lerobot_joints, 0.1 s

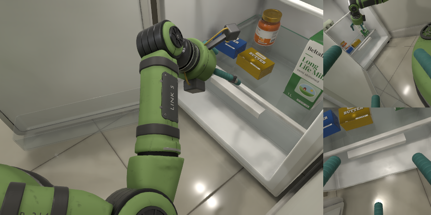R joints 8 56 7 102 24 -83 -146, 495 -577 352, 46 -51 -73, -58 -80 19, 101. L joints -23 42 13 131 126 -72 100, 283 124 420, 3 -100 -7, -99 -2 -13, 102. Torso joints 138. Camera 55 -528 774, 61 14 -78, 14 -99 -6
{"right_j1.pos": 8.1, "right_j2.pos": 56.0, "right_j3.pos": 7.1, "right_j4.pos": 101.7, "right_j5.pos": 24.3, "right_j6.pos": -82.7, "right_j7.pos": -146.3, "right_grip.pos": 99, "left_j1.pos": -22.7, "left_j2.pos": 42.2, "left_j3.pos": 12.8, "left_j4.pos": 130.6, "left_j5.pos": 126.0, "left_j6.pos": -71.6, "left_j7.pos": 100.1, "left_grip.pos": 100, "t1.pos": 137.6}

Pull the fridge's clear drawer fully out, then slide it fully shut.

{"right_j1.pos": 4.9, "right_j2.pos": 53.7, "right_j3.pos": 4.0, "right_j4.pos": 100.6, "right_j5.pos": 15.1, "right_j6.pos": -75.0, "right_j7.pos": -143.6, "right_grip.pos": 62, "left_j1.pos": -22.7, "left_j2.pos": 42.2, "left_j3.pos": 12.8, "left_j4.pos": 130.5, "left_j5.pos": 126.0, "left_j6.pos": -71.6, "left_j7.pos": 100.0, "left_grip.pos": 100, "t1.pos": 137.5}
